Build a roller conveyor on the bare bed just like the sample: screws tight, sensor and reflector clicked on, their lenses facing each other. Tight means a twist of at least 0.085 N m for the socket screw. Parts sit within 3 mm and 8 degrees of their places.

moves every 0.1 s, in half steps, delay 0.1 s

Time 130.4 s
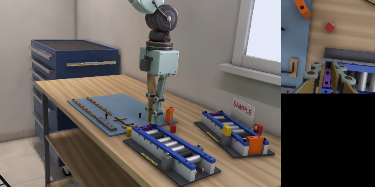C516 R514589483500600500553500415015e427433449

hold
R502500500500466500500
R502500500500432500500
R502500500500418500500
R502500500500418500500
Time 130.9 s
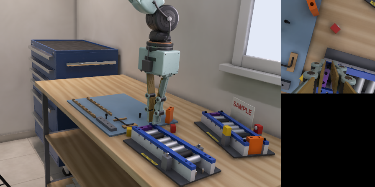C516 R514589483500600500577500436015e427433449

R500500500502416500500
R500500500502416500500
R500500498500416500500
R500500500500416500500
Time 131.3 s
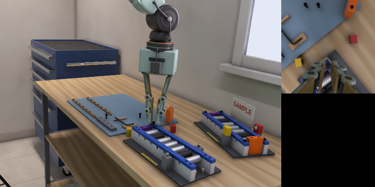C516 R514589483500600500600500493015e427433449

R500500500500416500500
R500500500500416500500
R500500500500416500500
R500500500500416500500
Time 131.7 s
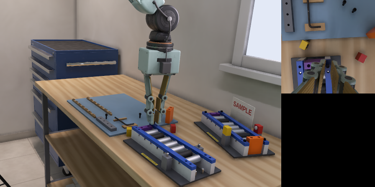C516 R514589483500600500589500546015e427433449

R500500500500416500500
R500500500500416500500
R500500500500416500500
R500500500500416500500
